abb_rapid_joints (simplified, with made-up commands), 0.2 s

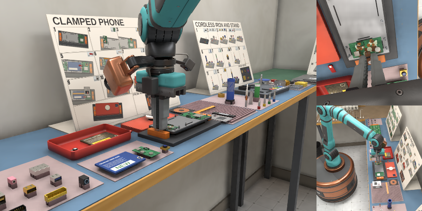R joints 48 8 104 0 68 -127, 496 -489 40, 0 0 -100, -98 20 0, 8. Camera 179 99 248, 47 -85 -24, -88 -48 -1
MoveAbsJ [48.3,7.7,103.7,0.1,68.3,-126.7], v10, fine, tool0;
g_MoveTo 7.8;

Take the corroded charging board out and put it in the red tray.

MoveAbsJ [48.4,7.5,103.2,0.2,68.9,-126.7], v30, fine, tool0;
g_MoveTo 0.0;
